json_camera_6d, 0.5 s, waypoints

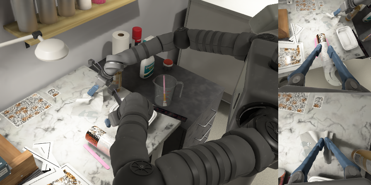R -245 0 1414, -54 53 65, 28 -61 74, 1. L -99 108 1033, -37 24 90, 85 -30 43, 22. Camera 1047, 6 -76 -65
{"right": {"position": [-0.245, 0.000, 1.414], "rotation": [-0.791, -0.584, -0.182, 0.282, -0.612, 0.739], "gripper": 0.001}, "left": {"position": [-0.099, 0.108, 1.033], "rotation": [-0.374, -0.923, 0.091, 0.851, -0.303, 0.429], "gripper": 0.022}}

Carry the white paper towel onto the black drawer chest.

{"right": {"position": [-0.239, 0.008, 1.434], "rotation": [-0.798, -0.577, -0.176, 0.283, -0.616, 0.735], "gripper": 0.000}, "left": {"position": [-0.099, 0.108, 1.033], "rotation": [-0.374, -0.923, 0.091, 0.851, -0.303, 0.429], "gripper": 0.022}}
